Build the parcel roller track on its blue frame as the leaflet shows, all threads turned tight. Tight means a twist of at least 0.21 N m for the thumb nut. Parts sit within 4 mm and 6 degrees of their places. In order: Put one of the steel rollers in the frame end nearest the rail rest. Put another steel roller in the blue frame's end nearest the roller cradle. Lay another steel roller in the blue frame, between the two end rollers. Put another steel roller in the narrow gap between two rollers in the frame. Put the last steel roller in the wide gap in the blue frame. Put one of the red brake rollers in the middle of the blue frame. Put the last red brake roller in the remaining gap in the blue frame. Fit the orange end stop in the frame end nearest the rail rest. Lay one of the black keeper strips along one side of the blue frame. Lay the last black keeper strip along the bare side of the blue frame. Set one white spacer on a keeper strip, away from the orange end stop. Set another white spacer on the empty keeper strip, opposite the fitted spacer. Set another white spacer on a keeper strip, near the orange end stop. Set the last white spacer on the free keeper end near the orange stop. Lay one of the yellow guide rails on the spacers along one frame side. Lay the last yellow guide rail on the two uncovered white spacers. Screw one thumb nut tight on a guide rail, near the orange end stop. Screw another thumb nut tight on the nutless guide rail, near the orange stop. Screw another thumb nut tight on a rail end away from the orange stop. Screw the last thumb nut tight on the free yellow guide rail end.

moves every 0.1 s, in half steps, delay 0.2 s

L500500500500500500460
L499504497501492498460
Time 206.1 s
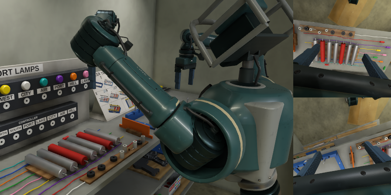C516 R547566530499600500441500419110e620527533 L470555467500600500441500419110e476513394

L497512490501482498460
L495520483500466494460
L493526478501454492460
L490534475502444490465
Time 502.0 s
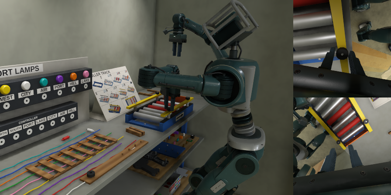C516 R549545647500600500443499582032e609518683 L538614589499600500571500429036e506556521

L500500500500394500500
L500500500502394501500
L500500500502394501500
L500500500500394500500e502486501
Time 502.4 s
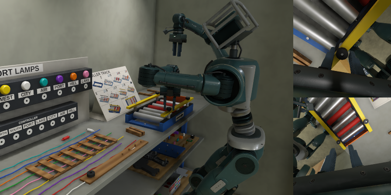C516 R549545647499600500443499582032e609518683 L538614589500600500600500499036e506555521

L500500500500396500500
L500500500500394500500
L500500500500394500500
L500500500500396500500
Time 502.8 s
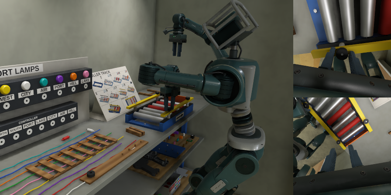C516 R549545647500600500443499582032e609518683 L538614589499600500571500570036e506553521

L500500500500396500500
L500500500500394500500
L500500500500394500500
L500500500500402500479
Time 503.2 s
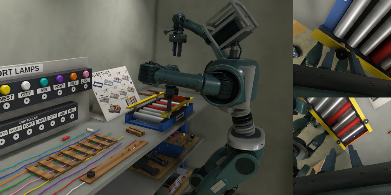C516 R549545647500600500443499582032e609518683 L538614589500600500502500600036e506552521

L500500500500436500500
L500500500500480500500
L500500500500536500500
L500500500500582500500e500500500
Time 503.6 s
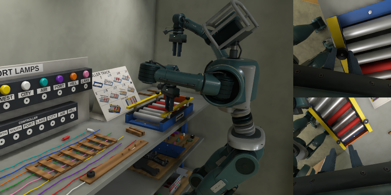C516 R549545647500600500443499582032e609518683 L538614589499600500447500585028e507551521

L500500500500604500500
L500500500500606500500
L500500500500606500500
L500500500500606500500
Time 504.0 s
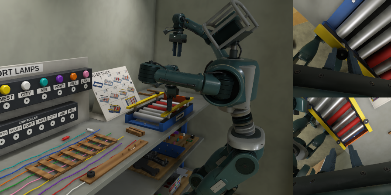C516 R549545647499600500443499582032e609518683 L538614589499600500503500600027e507551521

L500500500500606500500
L500500500498606499500
L500500500498606499500
L500500500500606500500
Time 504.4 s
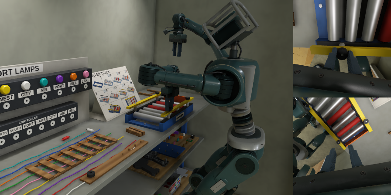C516 R549545647500600500443499582032e609518683 L538614589499600500573500569027e506554521

L501500498500606500500e501496498
L501500498500606500500
L500500500500606500500
L500500500500608500500
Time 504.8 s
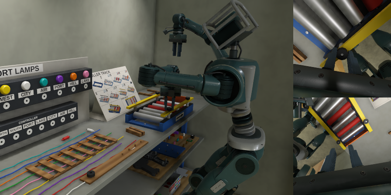C516 R549545648500600500443499582032e609518683 L538614589500600500600500497027e506554521

L500500500500606500500
L500500500500606500500
L500500500500606500500
L500500500500606500500
